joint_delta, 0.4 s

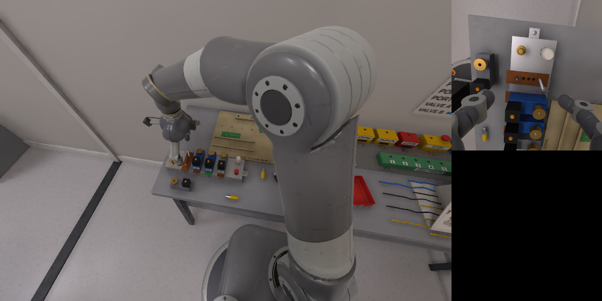R joints -42 23 15 101 -25 67 34, 373 431 139, -1 0 -100, 99 12 -1, 90, tips 0 -57 176, 30 125 157, 0 55 178, -30 125 157. Torso joints 693. Camera 9 174 731, 55 14 -83, 24 -97 0

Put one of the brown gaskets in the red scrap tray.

R497502493497502499528501t500499500i500500500m500501500r500500500
